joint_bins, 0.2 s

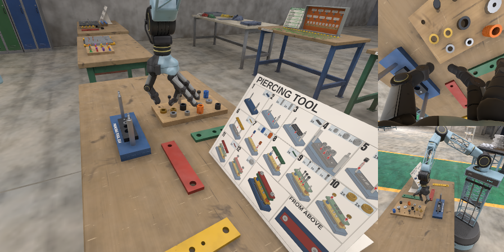R joints 68 66 50 109 107 -47 -61, 594 -305 111, -1 1 -100, -7 -100 -1, 32, tips 0 -28 176, 30 124 157, 0 27 178, -30 124 157. Torso joints 734. Base. Camera -144 -483 471, 84 9 -54, 11 -99 1

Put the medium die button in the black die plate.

127 135 127 105 136 121 120 53 128 128 128 128 128 128 128 128 128 128 128 128 128 128 128 128
